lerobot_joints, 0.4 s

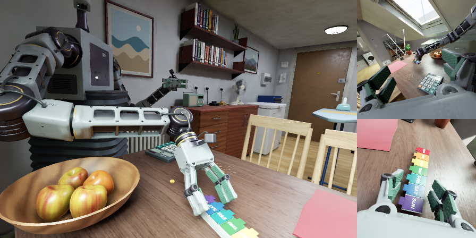R joints 19 54 -30 96 6 -82 86, 612 -553 41, 39 -65 -66, -86 -51 -1, 71. L joints 13 19 -1 118 -80 79 -49, 496 80 320, 8 -99 -7, -100 -8 0, 112. Torso joints 303. Camera 524 -910 291, 0 99 -17, 100 1 4
{"right_j1.pos": 19.0, "right_j2.pos": 53.5, "right_j3.pos": -29.5, "right_j4.pos": 96.2, "right_j5.pos": 6.3, "right_j6.pos": -81.9, "right_j7.pos": 86.0, "right_grip.pos": 63, "left_j1.pos": 13.5, "left_j2.pos": 19.0, "left_j3.pos": -1.4, "left_j4.pos": 117.9, "left_j5.pos": -80.0, "left_j6.pos": 79.1, "left_j7.pos": -49.3, "left_grip.pos": 100, "t1.pos": 302.7}

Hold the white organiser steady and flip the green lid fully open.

{"right_j1.pos": 19.1, "right_j2.pos": 53.1, "right_j3.pos": -29.8, "right_j4.pos": 95.6, "right_j5.pos": 5.6, "right_j6.pos": -81.8, "right_j7.pos": 86.4, "right_grip.pos": 63, "left_j1.pos": 13.5, "left_j2.pos": 19.0, "left_j3.pos": -1.4, "left_j4.pos": 117.9, "left_j5.pos": -80.0, "left_j6.pos": 79.1, "left_j7.pos": -49.3, "left_grip.pos": 100, "t1.pos": 302.7}
